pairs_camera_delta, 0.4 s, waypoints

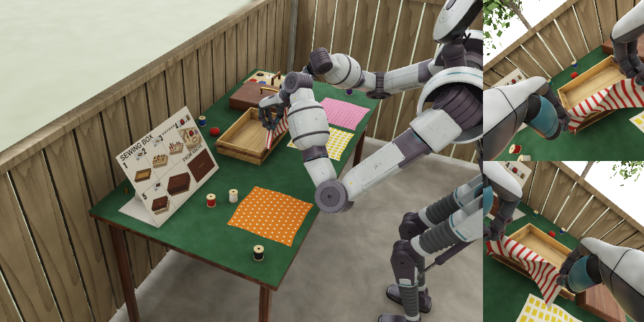R 216 -245 2014, 2 82 58, -89 -25 38, 0, tips 26 55 152, 30 73 153, 10 62 155. L 120 -148 1877, 1 82 57, 89 25 -37, 0, tips 18 -45 152, 29 -54 152, 11 -60 154. Base. Camera 1158, 1 -81 -58

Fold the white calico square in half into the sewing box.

R: position x=+22 y=+29 z=-27 rotation rx=+0.6 ry=-0.6 rz=+0.3 thumb thumb_x=+0 thumb_y=+33 thumb_z=-17 index index_x=-1 index_y=-17 index_z=-7 middle middle_x=-3 middle_y=-14 middle_z=-8 | L: position x=+22 y=+28 z=-27 rotation rx=+0.5 ry=-0.3 rz=+0.4 thumb thumb_x=+8 thumb_y=-32 thumb_z=-13 index index_x=-1 index_y=+17 index_z=-9 middle middle_x=-3 middle_y=+11 middle_z=-6 | base forward=+0 left=+0 turn_left=+0.0
